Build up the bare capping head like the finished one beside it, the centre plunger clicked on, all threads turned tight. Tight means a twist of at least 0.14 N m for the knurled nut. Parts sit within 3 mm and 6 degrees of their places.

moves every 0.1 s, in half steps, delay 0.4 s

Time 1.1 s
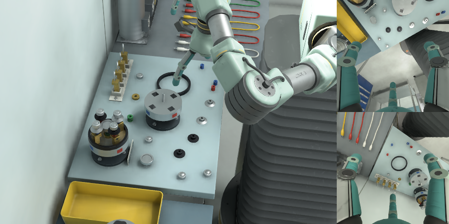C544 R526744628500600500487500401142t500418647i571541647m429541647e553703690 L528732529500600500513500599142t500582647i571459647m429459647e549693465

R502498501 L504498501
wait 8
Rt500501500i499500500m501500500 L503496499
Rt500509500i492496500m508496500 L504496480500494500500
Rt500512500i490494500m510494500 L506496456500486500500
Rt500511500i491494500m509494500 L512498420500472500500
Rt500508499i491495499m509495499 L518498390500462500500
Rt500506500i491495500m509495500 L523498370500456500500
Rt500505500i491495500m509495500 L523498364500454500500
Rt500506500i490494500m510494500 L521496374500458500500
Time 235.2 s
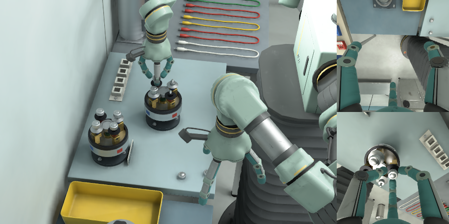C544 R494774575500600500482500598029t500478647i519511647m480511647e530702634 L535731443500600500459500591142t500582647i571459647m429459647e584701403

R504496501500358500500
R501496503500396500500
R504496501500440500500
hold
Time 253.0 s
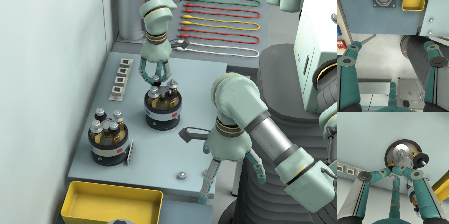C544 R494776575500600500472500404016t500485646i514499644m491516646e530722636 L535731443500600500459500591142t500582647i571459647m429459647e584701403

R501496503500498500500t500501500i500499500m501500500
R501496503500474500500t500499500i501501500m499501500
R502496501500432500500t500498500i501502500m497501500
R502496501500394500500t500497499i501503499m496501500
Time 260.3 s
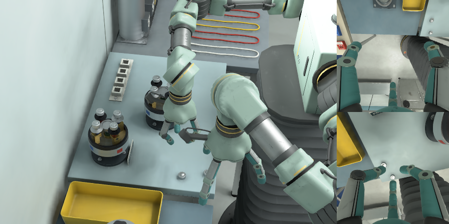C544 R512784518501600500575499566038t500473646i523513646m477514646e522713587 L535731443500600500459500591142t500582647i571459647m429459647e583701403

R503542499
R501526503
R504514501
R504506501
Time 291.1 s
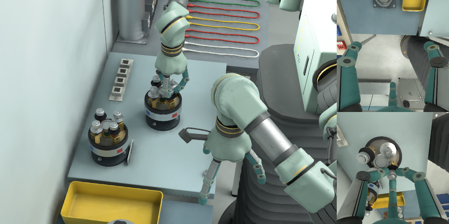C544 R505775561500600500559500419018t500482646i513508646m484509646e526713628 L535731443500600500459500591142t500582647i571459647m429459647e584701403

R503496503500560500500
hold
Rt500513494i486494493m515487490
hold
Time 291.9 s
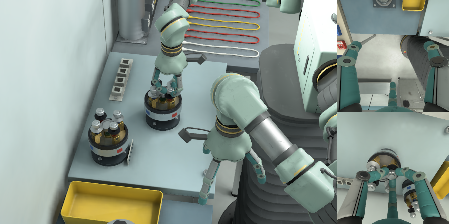C544 R506775561500600500454500411018t500482646i513508646m484509646e526722628 L535731443500600500459500591142t500582647i571459647m429459647e584701403

R501498503500406500500t500498500i502502500m498501500
R504498501500372500500t500498500i502502499m498501499
R502498501500356500500t500498500
R502498501498352499500t500499500i503501500m499501500
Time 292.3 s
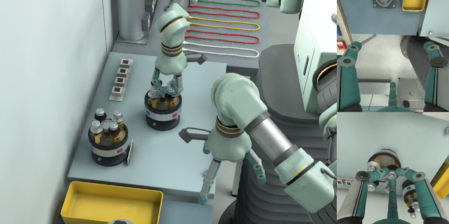C544 R506775561500600500455500411020t500481646i513508646m483509647e526722628 L535731443500600500459500591142t500582647i571459647m429459647e584701403

R501498503498350499500i503501500
R503498503498350499500
R503496503499350502500i502501500
R504498501499350502500
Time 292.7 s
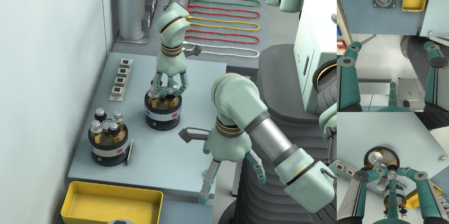C544 R505775561500600500512500401025t500478646i515510646m481510646e526717628 L535731443500600500459500591142t500582647i571459647m429459647e584701403

R502498501500350500500
R502498501500352500500i501500501
R501498503500352500500
R501496503500350500500
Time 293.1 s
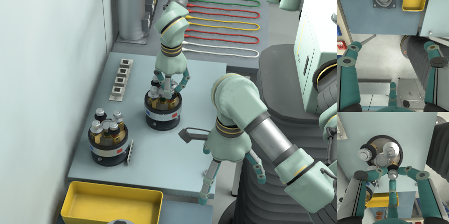C544 R505775561500600500582500443028t500478646i518511646m481511647e526711628 L535731443500600500459500591142t500582647i571459647m429459647e584701403

R503498503500350500500
R503496503498350499500
R503498503498350499500
R501498503498350499500
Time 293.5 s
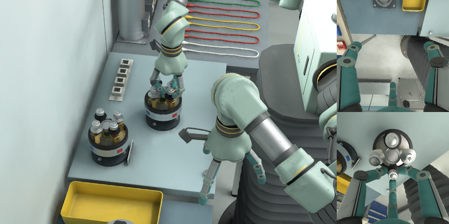C544 R505775561500600500598500522029t500478646i520511647m481511647e527705627 L535731443500600500459500591142t500582647i571459647m429459647e584701403

R502498501500350500500
R502498501499350502500
R504498501499350502500
R504498501498350499500
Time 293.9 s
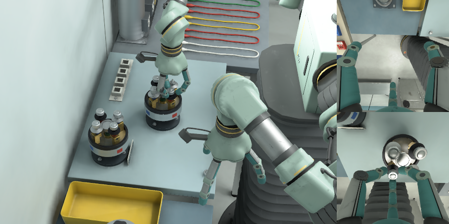C544 R505775561500600500550500587029t500478646i520511647m481511647e527701626 L535731443500600500459500591142t500582647i571459647m429459647e584701403

R503498503500350500500
R501498503500350500500
R501498503500358500500
R501496503500396500500
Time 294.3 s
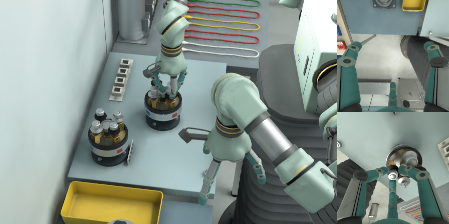C544 R505775561500600500469500595029t500478646i520511647m481511647e527697625 L535731443500600500459500591142t500582647i571459647m429459647e584701403

hold
hold
hold
hold
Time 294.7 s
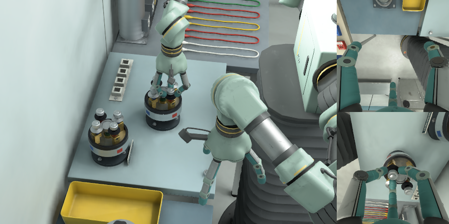C544 R505775561500600500409500541028t500478646i520511647m481511647e528694624 L535731443500600500459500591142t500582647i571459647m429459647e584701403

hold
Rt500504500i495497500m505498500
hold
R504498501500504500500t500504500i495497500m505498500
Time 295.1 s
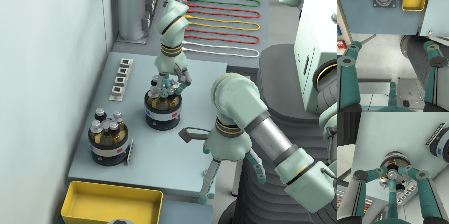C544 R505775561500600500401500517028t500478646i520511647m481511647e528693624 L535731443500600500459500591142t500582647i571459647m429459647e584701403

R504498501500514500500t500504501i495497500m505497500
R504498501500552500500t500504498i493496496m506496497
R502498501500594500500t500513493i482490489m517490489
R502500501500628500500t500520487i473485480m526484480
R502498501500642500500t500522487i471485479m527484479
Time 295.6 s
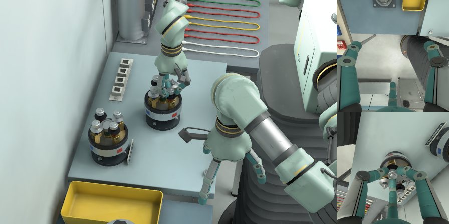C544 R505775561500600500402500518021t500481647i516509647m484509647e528693624 L535731443500600500459500591142t500582647i571459647m429459647e584701403

R503498503499648502500m526484481
R504496501499648502500
R504496501500648500500
R502496501500648500500
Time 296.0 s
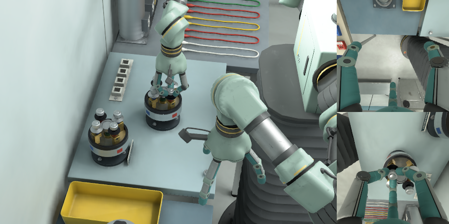C544 R505775561501600500422500563017t500483646i515507646m486508646e528695624 L535731443500600500459500591142t500582647i571459647m429459647e584701403

R502496501500648500500
R502496501500648500500
R504496501500648500500e496534505
R503496503500648500500
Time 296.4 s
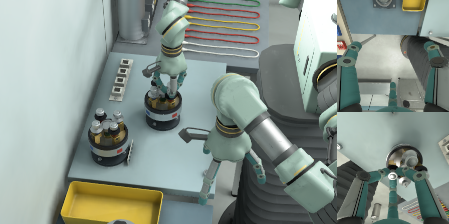C544 R505775561500600500493500600017t500483645i515507646m487509646e527698625 L535731443500600500459500591142t500582647i571459647m429459647e584701403

R503498503500650500500
R503498503500648500500
R502498501500648500500
R502496501500648500500
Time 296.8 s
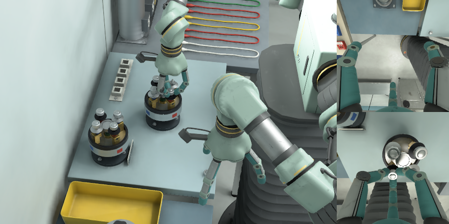C544 R505775561500600500560500580017t500483645i515507646m487509646e527701626 L535731443500600500459500591142t500582647i571459647m429459647e584701403

R502496501500648500500
R502496501500648500500
R504496501500648500500
R504498501500648500500i471486480m525483481
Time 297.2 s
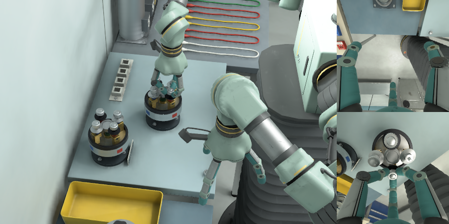C544 R505775561500600500600500500017t500483645i515507646m487509646e527707628 L535731443500600500459500591142t500582647i571459647m429459647e584701403

R503498503500650500500
R503498503500642500500i468490480m522480482
R504496501500604500500i468493480m520476481
R502496501500558500500i468497481m518473481
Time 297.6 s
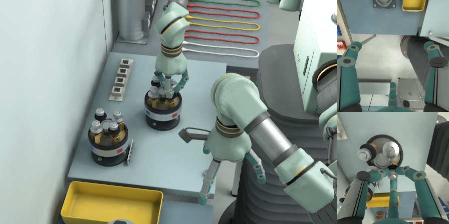C544 R505775561500600500568500426017t500483645i516506646m488510646e526712628 L535731443500600500459500591142t500582647i571459647m429459647e584701403

Ri474502486m517470481
Rt500519490i480506490m513469483
Rt500519489i481504490m516467479
Ri483503491m516467479
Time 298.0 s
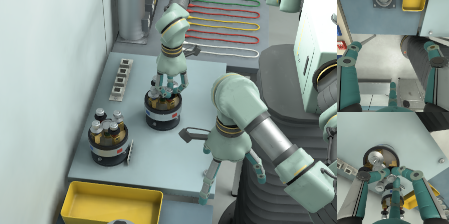C544 R506776561500600500503500400014t500484645i510498643m492516645e526718628 L535731444500600500459500591142t500582647i571459647m429459647e584702403

R494496504500514500500t500520489i483504492m515466480
R494496504499540502500t501520488i484504492m515466479
R494496504499552502500i484505493m515465479
hold
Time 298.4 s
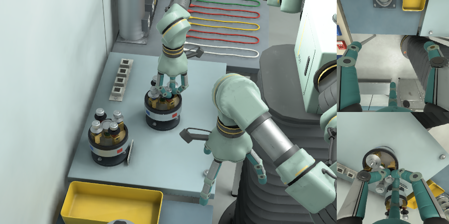C544 R507776560501600500498500400009t500485644i505500641m491514645e526718628 L535731443500600500459500591142t500582647i571459647m429459647e584701403

Rt501520488i485507494
R490496509501508503500t501519489i488503494m516466478
Ri490500495
hold
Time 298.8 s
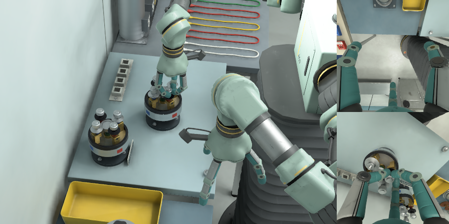C544 R507776560501600500479500402007t500487644i505500641m492514645e526720628 L535731443500600500459500591142t500582647i571459647m429459647e583701403

Rt500518489i491500496
R490496509499502502500
R490496511500514500500i492499496
R492496512500528500500
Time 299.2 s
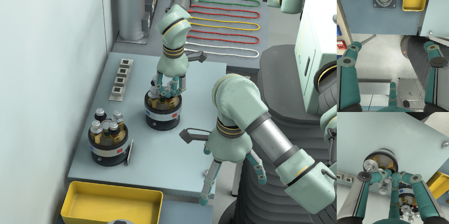C544 R507776559501600500473500404006t500488643i501505641m491512645e526720628 L535731443500600500459500591142t500582647i571459647m429459647e583701403

R492496512501528503500
Rt500517491i486487486m521480482
R492496512501508503500
Ri485490486m517480484
R490498509t500517491i483493488m509484490
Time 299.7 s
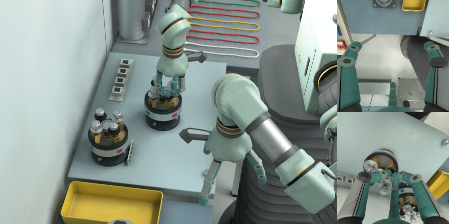C544 R507775559501600500468500405005t500488643i502505642m492512645e526721628 L535731443500600500459500591142t500582647i571459647m429459647e583701403

Rm509484490
Rt500508496i493498496m502492497
R491500508499498502500t500497501i505505503m491502504
R491500508499474502500t500489502i513511505m483507506
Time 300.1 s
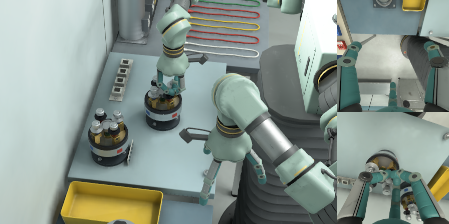C544 R507775560501600500460500408000t500490643i504498640m504508639e526721628 L535731443500600500459500591142t500582647i571459647m429459647e583701403

R491500508499432502500i513511505m479502507
R494500506499392502500t500491501i511510504m475501508
R497502508500368500500t500497500i505506502m473500508
R500500506500358500500m477499505
R503498505500356500500m491498502
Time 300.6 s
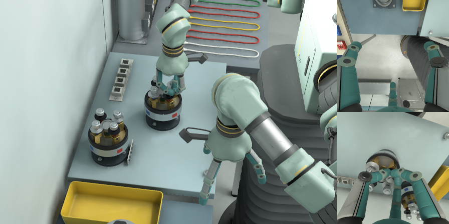C544 R506775560501600500462500407009t500485645i509500642m504512639e526721628 L535731443500600500459500591142t500582647i571459647m429459647e583701403

R503496503499380502500m501498500
R504496501499424502500m506498499
R504498501500464500500
hold
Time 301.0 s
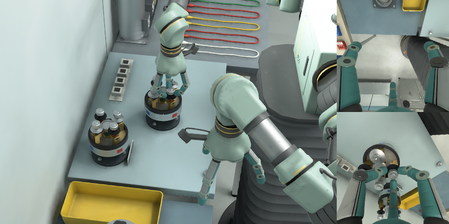C544 R505775561500600500515500401029t500477646i519510646m480513647e526716628 L534731443501600500459500591142t500582647i571459647m429459647e583701403

hold
hold
Rt500503500i497498500m504498500
Rt500504500i496498500
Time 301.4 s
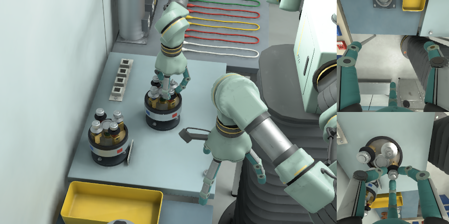C544 R505775561500600500571500429030t500477646i519511646m479512647e526712628 L535731443500600500459500591142t500582647i571459647m429459647e584701403

R504496501500502500500m504498500
Rt500504500i496498500m505497500
R501498503500506500500t500504500i500501500m505497500
R501498503500510500500t500502501m500500499
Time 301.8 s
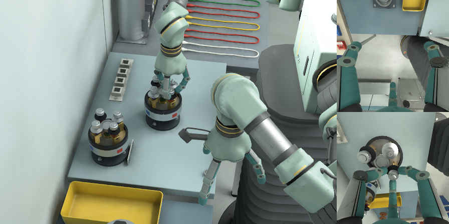C544 R505775561501600500571500430028t500478646i518510646m480511647e526712628 L535731443500600500459500591142t500582647i571459647m429459647e584701403

R501498503500520500500t500507496i488494494m512493493
R504498501500536500500t500514492i479488487m520488487
R504498501499572502500t500515492i478487487m521487487
R502496501499602502500
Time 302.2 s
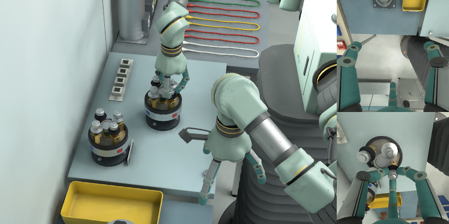C544 R505775561501600500571500429021t500482647i516509647m484509648e526712628 L535731443500600500459500591142t500582647i571459647m429459647e584701403

R503496503500592500500t500517491i475489485m521485485
R501496503500558500500t500516492i476494487m519484487
Rt500515492i475497487m518482487
R502496501t500517491i472497485m519479485
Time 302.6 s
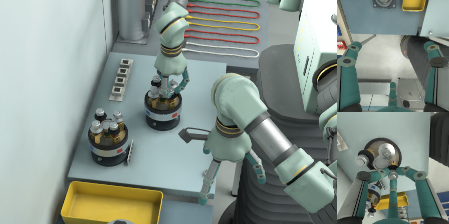C544 R505775561501600500561500421018t500483646i515507646m486510646e526713628 L535731443500600500459500591142t500582647i571459647m429459647e584701403

Rt500519489i469496482m521477482
Rt500520488i467495481m522476481
R502496501500508500500i467495481
R502496501500524500500i467495481m521475481
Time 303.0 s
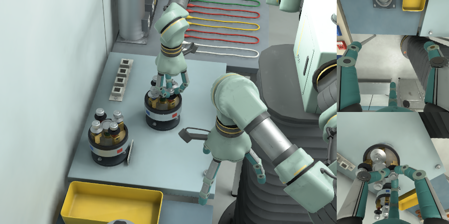C544 R505776561500600500520500402018t500484646i517502645m488512646e526716628 L535731444500600500459500591142t500582647i571459647m429459647e584701403

R502496501500530500500
hold
Rt501520488i466496480m520473480
hold
Rt501520488i466497480
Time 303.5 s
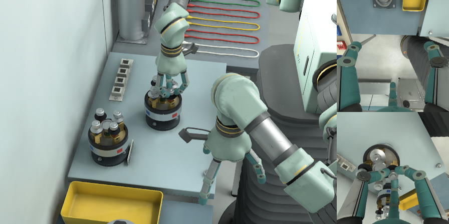C544 R505776561500600500516500401017t500484645i516504646m488512646e526716628 L535731444500600500459500591142t500582647i571459647m429459647e584701403

hold
hold
Rt501521488i467496480m520474480
R501496503500512500500
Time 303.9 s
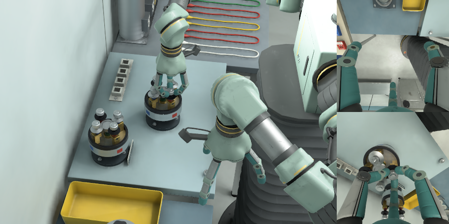C544 R505776561500600500507500400017t500484645i516504646m488511646e526717628 L535731443500600500459500591142t500582647i571459647m429459647e584701403

R501496503500526500500
R501496503500532500500t501521488i469492481
hold
hold
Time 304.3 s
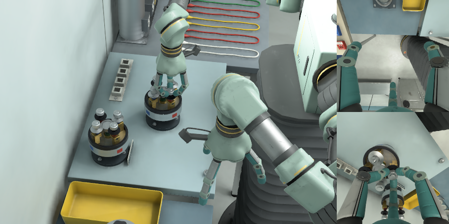C544 R505776561500600500507500400017t500483645i514508646m487509646e526717628 L535731443500600500459500591142t500582647i571459647m429459647e584701403

R505496504500506500500t501522487i484482486m518478483
Rt500518490i499484496m520499490
hold
Rt500492503i527505513m489515508
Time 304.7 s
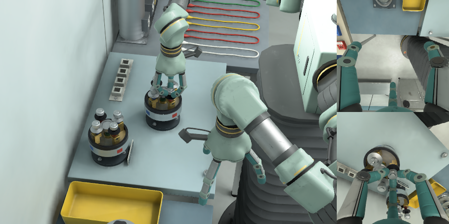C544 R505775561500600500495500400015t500482646i504516643m488507645e526718628 L535731443500600500459500591142t500582647i571459647m429459647e584701403

R507500498500498500500t500490502i528506512m487516507
R509500499500490500500
R513504500501452498500i529507511m493510503
R515504499501410498500i532509512m498506501
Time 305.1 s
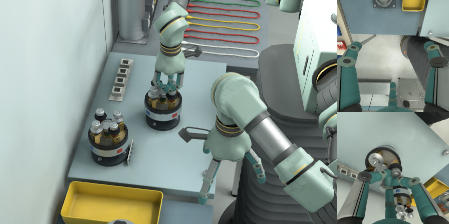C544 R505775561500600500491500400008t500487644i490507635m493493639e526718628 L535731444500600500459500591142t500582647i571459647m429459647e584702403

R517504499501374498500i537511512
R520504498501360498500i541512512m500502500
R521504501501354496500i545513513
R524504504503362497500i549514513
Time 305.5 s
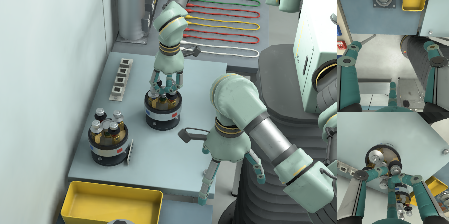C544 R504775561499600500497500400018t500478646i496507637m481508646e526717628 L534732443501600500459500591142t500582647i571459647m429459647e584702403

R525504508503398497500i552517512
Ri556518512
Ri559520511
R521508518502494494500i560521511
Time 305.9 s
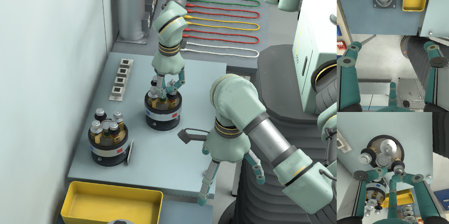C544 R503774560498600499562500422018t500477646i500506637m480511647e526712628 L534732443501600500459500591142t500582647i571459647m429459647e584702402

hold
hold
hold
R519506513t500498500i561523508m498501500
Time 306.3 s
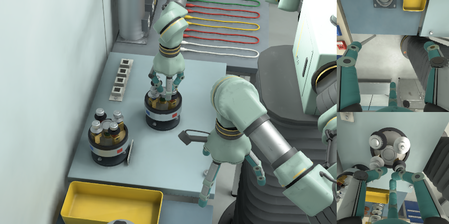C544 R503774558498600499589502455017t500477646i503503638m480511647e526709627 L535732442501600500459500591142t500582647i571459647m429459647e584701402

R516502508
R512496502t500498500
R512492502
R513486504
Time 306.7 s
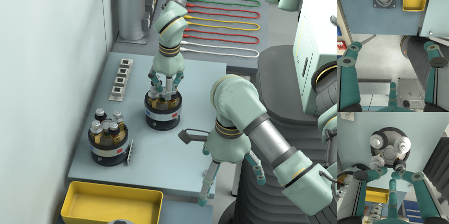C544 R503774558498600498590501456018t500477646i504503639m480511647e526709627 L534732443501600500459500591142t500582647i571459647m429459647e584701403

R516482508i553523505
R520478511
R518484515i541521502
R508484513i489500500
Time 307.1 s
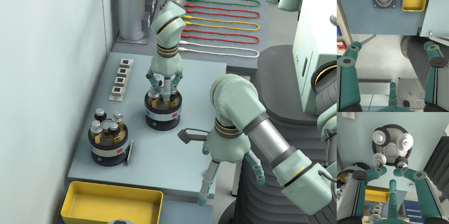C544 R502773556498600499590501456026t500475646i513504643m479512647e526708625 L534732443501600500459500591142t500582647i571459647m429459647e583701403

R506486515i466490499
R508492515i464488498
R511496518
Ri490496498
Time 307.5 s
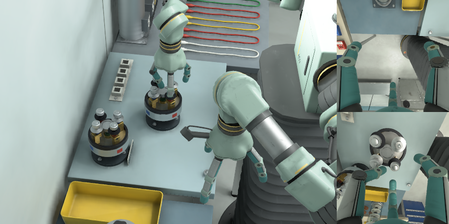C544 R505770558500600500590500456061t500475646i561525648m479512647e526706625 L536731444500600500459500591142t500582647i571459647m429459647e583701403

hold
hold
hold
R502498501i499500500
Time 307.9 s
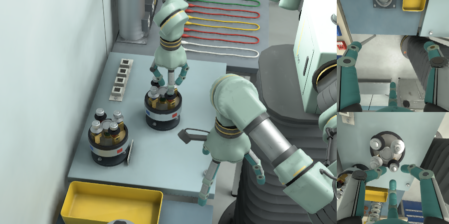C544 R505769560500600500590500456036t500475646i525513647m479512647e527705627 L534732443501600500459500591142t500582647i571459647m429459647e584702403

hold
R504502501500492500500t500502499i496498499m504498499
R503510503500478500500t500510496i487493494m513493494
R503520503500464500500t500504499i495497498m505497498
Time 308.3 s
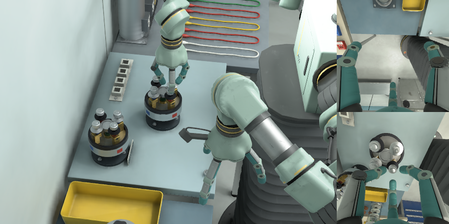C544 R505769561500600500590500456034t500475646i523512647m479512647e527705628 L535731444500600500459500591142t500582647i571459647m429459647e584701403

R501528503500456500500t500510496i488493494m512493494
R502528501500456500500t500495502i506503503m493504503
R502524501499464502500
R504516501499474502500t500493503
